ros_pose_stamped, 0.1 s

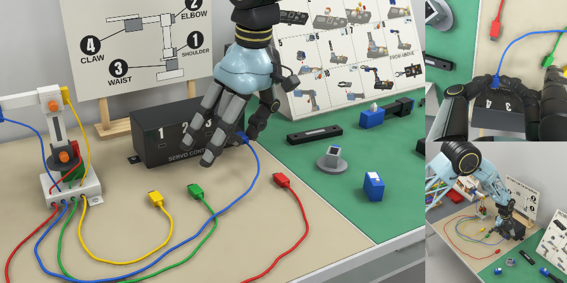R 688 -286 64, 8 -1 -100, 20 98 1, 12, tips 0 -18 175, 30 108 170, 0 17 177, -30 108 170. Camera 241 288 465, 59 -64 -50, -74 -67 -2
pose: {position: {x: 0.6883, y: -0.2865, z: 0.0643}, orientation: {x: 0.098, y: 0.994, z: 0.000, w: 0.040}}
gripper: {position: 0.0118}
thumb: {thumb_x: 0.0000, thumb_y: -0.0183, thumb_z: 0.1746}
index: {index_x: 0.0303, index_y: 0.1078, index_z: 0.1704}
middle: {middle_x: 0.0000, middle_y: 0.0168, middle_z: 0.1770}
ring: {ring_x: -0.0303, ring_y: 0.1078, ring_z: 0.1704}

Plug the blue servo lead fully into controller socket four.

pose: {position: {x: 0.6996, y: -0.2926, z: 0.0617}, orientation: {x: 0.105, y: 0.994, z: -0.002, w: 0.042}}
gripper: {position: 0.0000}
thumb: {thumb_x: 0.0000, thumb_y: 0.0023, thumb_z: 0.1653}
index: {index_x: 0.0303, index_y: 0.1089, index_z: 0.1691}
middle: {middle_x: 0.0000, middle_y: -0.0147, middle_z: 0.1610}
ring: {ring_x: -0.0303, ring_y: 0.1089, ring_z: 0.1691}
